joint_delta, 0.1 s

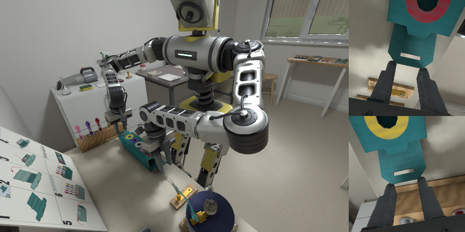R joints 69 48 -93 117 -115 92 -19, 354 -214 846, 0 -22 -97, 100 1 0, 30. L joints 69 30 -94 111 -113 96 -6, 350 119 844, 0 22 -98, -100 -2 0, 30. Torso joints 429. Base. Camera 601 463 1294, -58 -64 -50, -72 69 -4

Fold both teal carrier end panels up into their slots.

R490507532513532444496500 L488505532513508443498500 T499
